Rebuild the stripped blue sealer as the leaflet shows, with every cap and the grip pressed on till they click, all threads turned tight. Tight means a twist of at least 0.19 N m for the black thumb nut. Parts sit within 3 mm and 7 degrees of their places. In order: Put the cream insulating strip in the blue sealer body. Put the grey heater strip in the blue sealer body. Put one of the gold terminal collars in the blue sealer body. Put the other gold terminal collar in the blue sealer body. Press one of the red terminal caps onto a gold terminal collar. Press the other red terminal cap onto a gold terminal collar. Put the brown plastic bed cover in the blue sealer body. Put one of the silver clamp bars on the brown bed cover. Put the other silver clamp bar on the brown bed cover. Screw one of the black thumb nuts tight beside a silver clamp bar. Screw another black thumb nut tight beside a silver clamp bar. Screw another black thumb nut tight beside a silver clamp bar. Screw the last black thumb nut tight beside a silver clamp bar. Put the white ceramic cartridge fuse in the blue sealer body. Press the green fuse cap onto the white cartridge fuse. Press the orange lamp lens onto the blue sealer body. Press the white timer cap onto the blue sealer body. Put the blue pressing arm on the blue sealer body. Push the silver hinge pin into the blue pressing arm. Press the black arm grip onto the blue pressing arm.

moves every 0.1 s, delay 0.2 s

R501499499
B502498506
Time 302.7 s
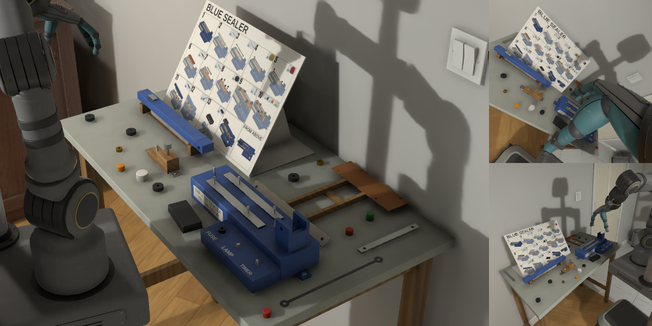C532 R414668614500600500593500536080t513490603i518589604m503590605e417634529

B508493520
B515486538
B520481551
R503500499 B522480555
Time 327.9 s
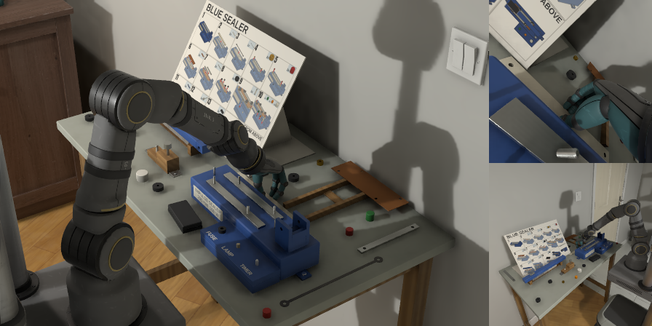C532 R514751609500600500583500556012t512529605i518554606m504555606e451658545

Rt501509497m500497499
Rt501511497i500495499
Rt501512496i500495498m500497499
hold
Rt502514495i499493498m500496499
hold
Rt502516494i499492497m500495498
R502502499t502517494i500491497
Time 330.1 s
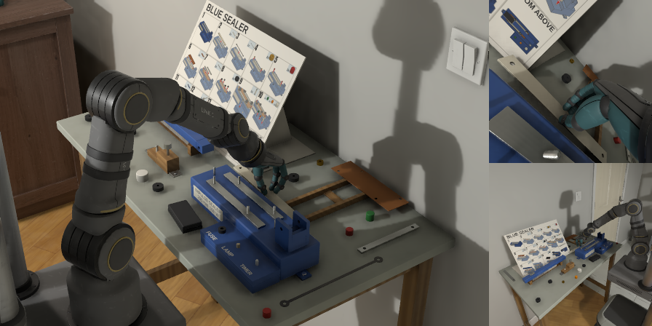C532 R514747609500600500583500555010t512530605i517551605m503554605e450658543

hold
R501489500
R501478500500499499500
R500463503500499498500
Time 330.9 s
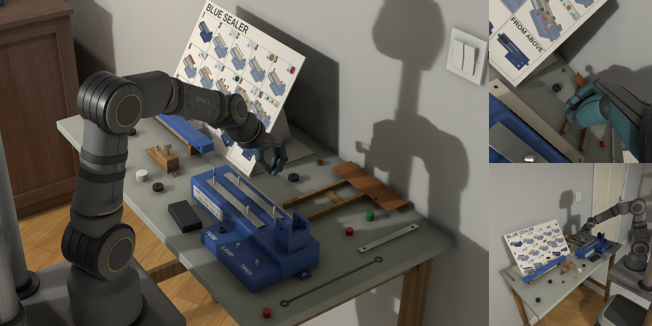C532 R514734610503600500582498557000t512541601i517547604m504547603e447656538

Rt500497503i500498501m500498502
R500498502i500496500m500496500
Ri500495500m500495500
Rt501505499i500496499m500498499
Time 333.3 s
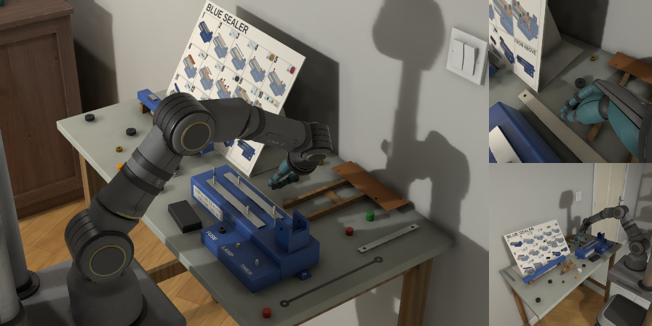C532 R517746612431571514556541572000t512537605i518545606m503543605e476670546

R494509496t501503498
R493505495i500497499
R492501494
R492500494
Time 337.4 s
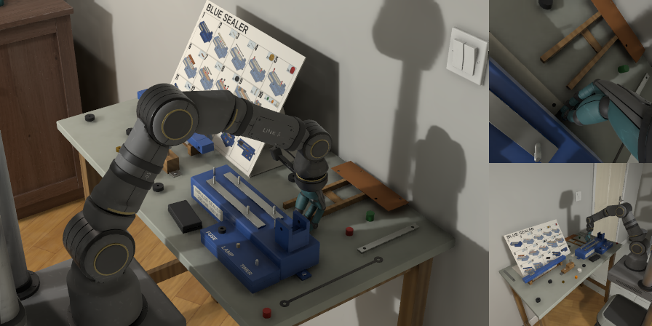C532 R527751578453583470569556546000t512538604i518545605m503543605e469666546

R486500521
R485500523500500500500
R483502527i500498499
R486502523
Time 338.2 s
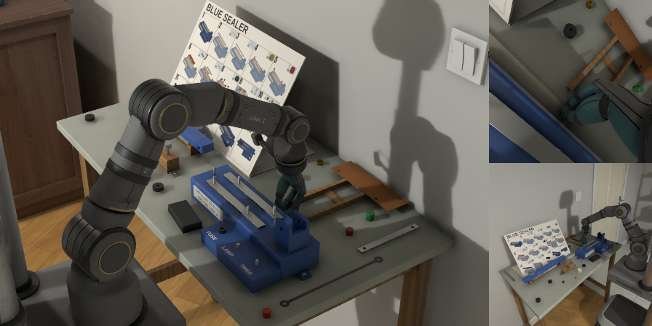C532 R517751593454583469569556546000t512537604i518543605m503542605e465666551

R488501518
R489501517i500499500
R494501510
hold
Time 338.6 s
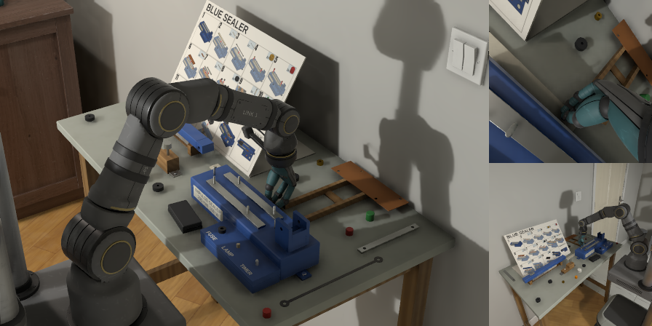C532 R513751599454583470570555545000t512536604i518544605m503540604e464666552

hold
hold
hold
R504498497502499497500
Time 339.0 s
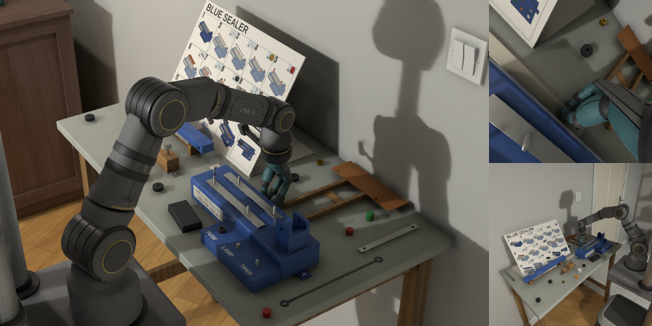C532 R512751602453583469569556546000t512536604i518543605m503542605e464666553

R508496492504499494500t500503499
R516494481504500494500
R521495470503500495500
R524497466
R522500467
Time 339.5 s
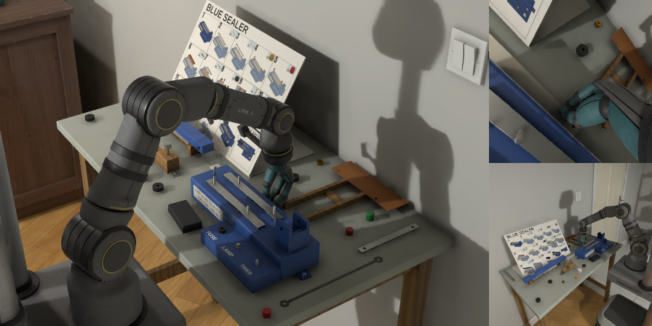C532 R514750600458586472572551548000t512537604i518544605m503542605e463664551

R515504476
R508508486
R502508496
R498506503
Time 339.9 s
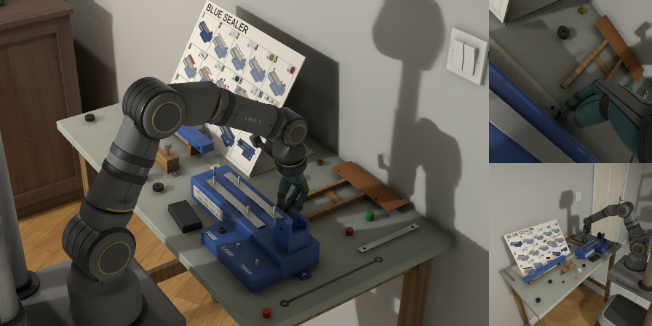C532 R522750588460588473573548549000t512537604i518544605m503542605e464663547

R496503507t501503499
R494502510
R491501513
R489501516
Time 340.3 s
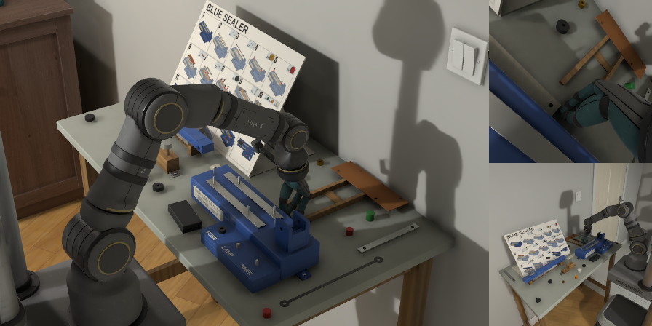C532 R521752589460588473573548549000t512536604i518542605m503542605e464664547

R488501518
R488501519t500503499
R488501519
R488501519
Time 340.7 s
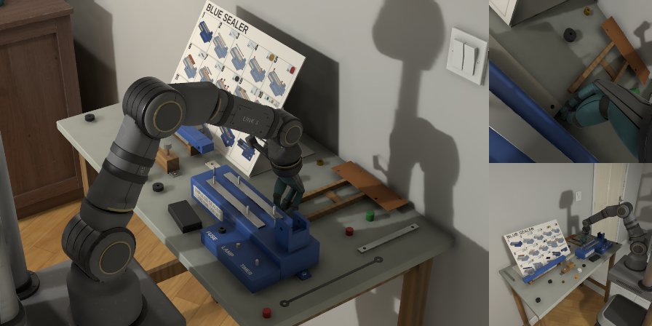C532 R518752593460588473573548549000t512536604i518542605m503542605e463664549

R488501517
R487501518
R488501517
hold
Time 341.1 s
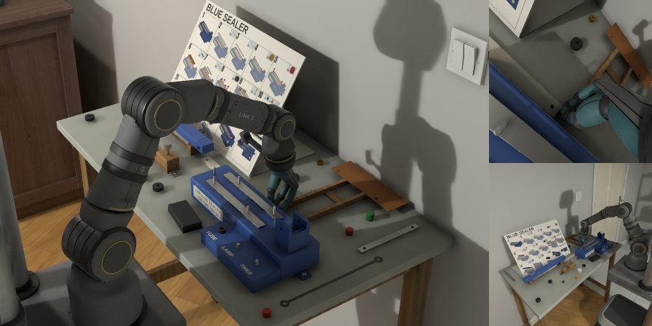C532 R516752598460588473574548547000t511536604i518543605m502542605e462664550

hold
R500501500
hold
hold
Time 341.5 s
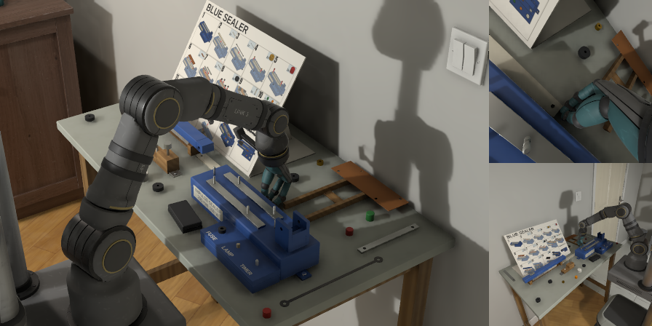C532 R512752602460588473573548548000t511536604i518542605m503542605e462664551

R501489500501500499500i501501500
R500476501502500497500
R497460504504500492500
R490451510507500487500
R480455521509501483500i499499500
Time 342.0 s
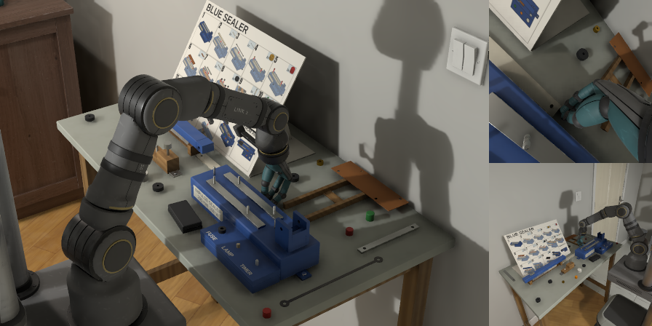C532 R512747602462589474574546549000t512537603i519544605m503542605e459662549

R471464532510501481500
R464477541510500481500
R461485546510500482500
R463491544509500484500i500498499
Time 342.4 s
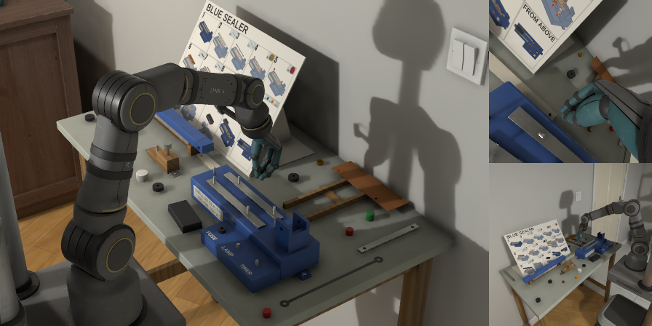C532 R506734610480597484581525552000t512537603i519545605m503542605e448657543

R468494538507500486500
R477496528505500490500
R484497519504500494500
Ri499498500
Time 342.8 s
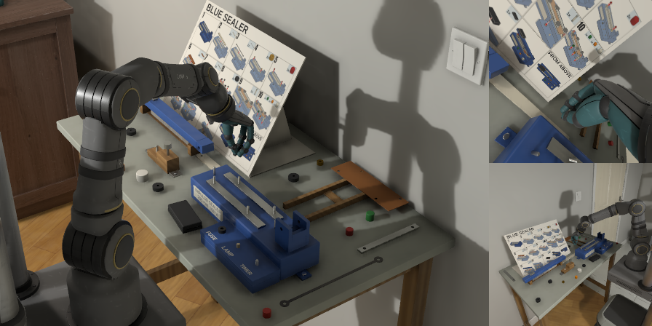C532 R495731623497600492584507554000t512537603i519544605m503542605e445657543

R497499504
Ri499498499
Rt500503499
hold
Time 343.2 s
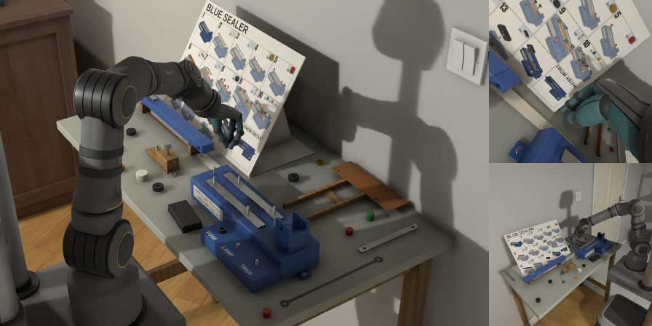C532 R491730629502600496584500554000t512537603i518544606m503542605e444657544

R501500499500500499500
hold
hold
hold
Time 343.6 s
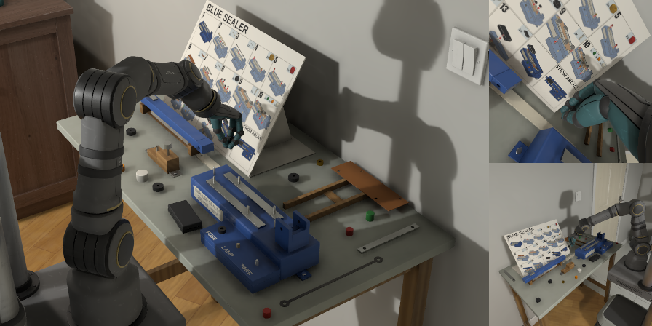C532 R491730629503600496584500554000t512537603i518544605m503542605e444657544

Rt500501500i500500501
Rt499491502i501512503m501496495
Rt498474503i499524503m502489479
Rt497464502i498537499m502492465
Rt501465499i495532496m501498467
Rt502474496i496522495
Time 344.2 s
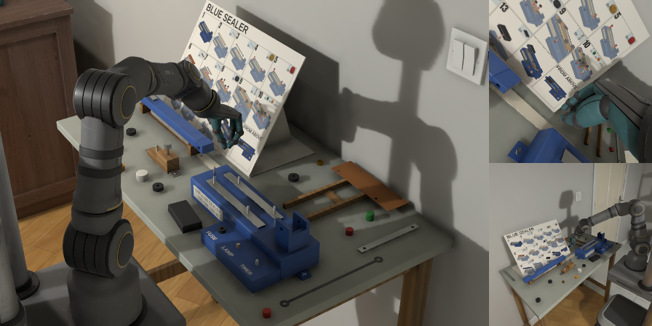C532 R491730629503600496584499554005t511528606i519555608m504537597e444657544

Rt502485496i497510497
Rt501492498m500502497
Rm500502498
R501501500t501507500i499491500
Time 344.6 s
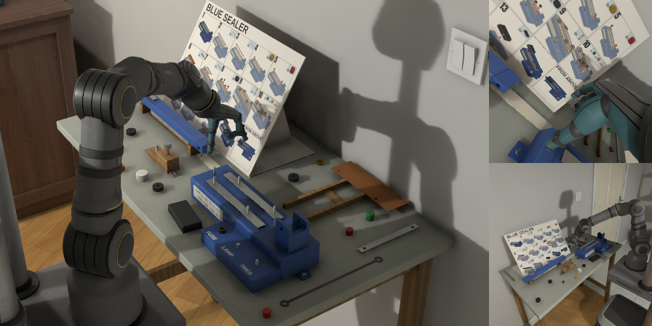C532 R491730629503600496584499554058t512491604i514589604m505535565e444657544

R501506501t500513497i499488497
R501511501t500515491i499487492
R500514502t500513487i500488487
R500515502t501511490i501490490
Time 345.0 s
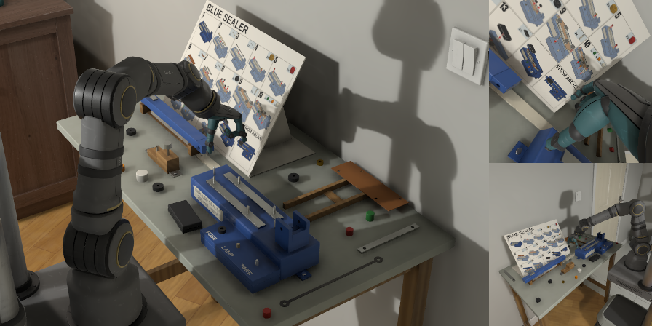C532 R491731629503600496584499554045t513499602i513578603m505537563e444657545

R500514502t501511494i501490495
R501514502t500501500i500500499m500500499
R501514502t500501499i500499500
R501515502t500502499i500499499
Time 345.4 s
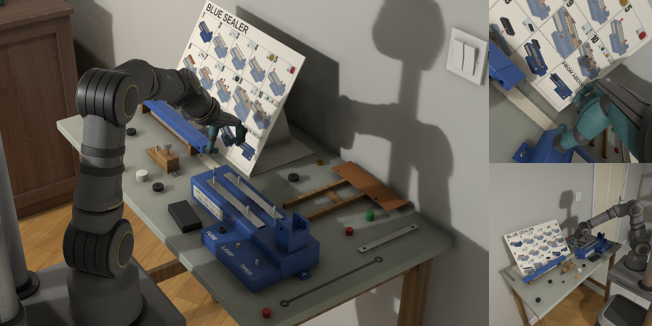C532 R491736630503600496584499554024t514514591i513565592m505537563e445658548

R500515502t500505498i501493498m500500499
R501515502t500509498i501490497m500500497
R501514502t500501500i500498501m500500501
R501514502t500499500i500499501m500500501
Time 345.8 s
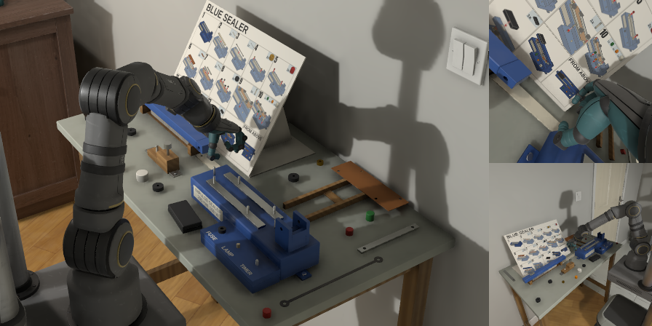C532 R491741630503600496584499554022t513515590i514563591m505537562e445659550

R500514502t500496501i499503502m500500502
R500511501t500500501
hold
hold
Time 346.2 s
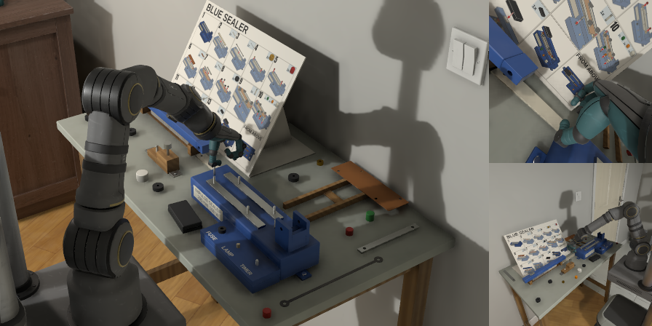C532 R491746631503600496584499554019t513517590i514560591m505537562e446660552

hold
R501500500
hold
R501504500
R500513499
R500521499
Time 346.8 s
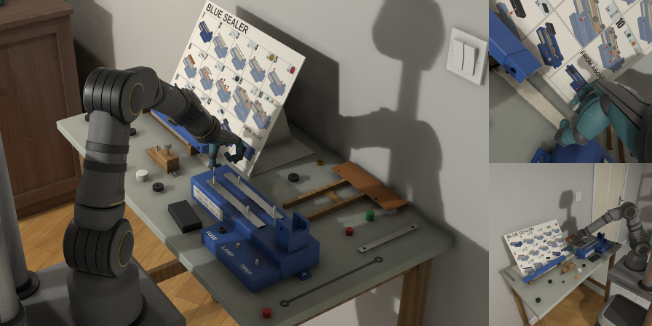C532 R491748632503600496584499554018t513518591i514561592m505537562e446661553

R500523500
R501520500
R501512500
R501505499
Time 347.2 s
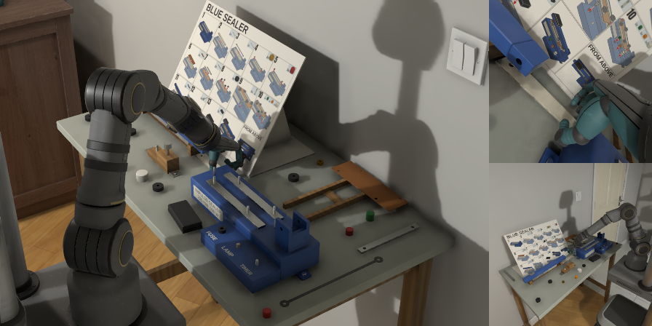C532 R491753632503600496584499554018t513518591i514561592m505537562e446662556

hold
hold
Rt501502500i500499501
Rt501505500i501496501
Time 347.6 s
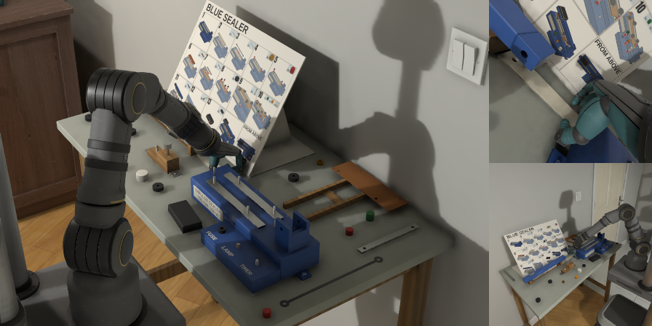C532 R491756632504600496584499554018t513518591i514561591m505537562e446663558

hold
Ri501495500
Ri500495500
hold
Rt500499500i499500500
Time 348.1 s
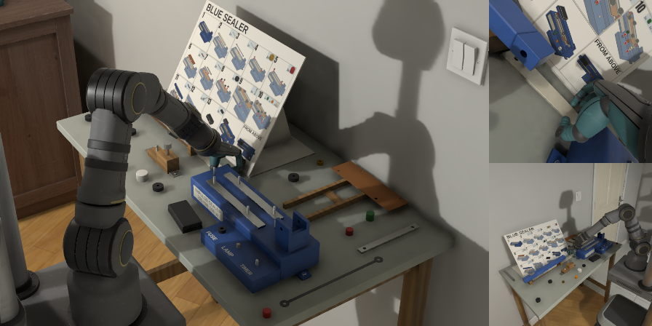C532 R491756632504600496584499554012t514522590i515557591m505537562e446663558

Rt500501499i500498499m500500499
Rm500500498
Rt500502500i500496500m500500497
Rt500502500
hold
Rt501504499i501495499m500500499
